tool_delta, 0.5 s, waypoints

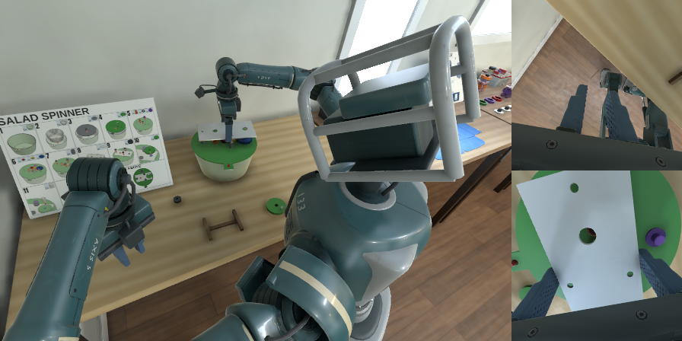R -57 520 766, 0 100 1, -22 -1 97, 95. L -205 494 270, 0 100 -1, 56 1 83, 24. Base. Camera 695, 6 68 73, 100 -9 0

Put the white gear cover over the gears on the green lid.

R500504506501501505490 L500500500 B500500500
